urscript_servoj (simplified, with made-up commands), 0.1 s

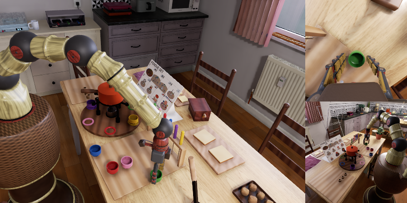R joints 64 47 26 62 0 45 0, 340 -646 48, 0 0 -100, -91 -42 0, 74. Torso joints 249. Base. Camera -231 -1028 927, 65 50 -57, 65 -75 7
servoj([1.1253, 0.8123, 0.4541, 1.0840, 0.0016, 0.7886, 0.0087])
rq_move(112)
set_torso([0.249])
set_base([0.000, 0.000, 0.0000])

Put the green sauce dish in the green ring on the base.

servoj([1.1247, 0.8213, 0.4538, 1.0779, 0.0010, 0.7878, 0.0098])
rq_move(189)
set_base([0.000, 0.000, 0.0003])
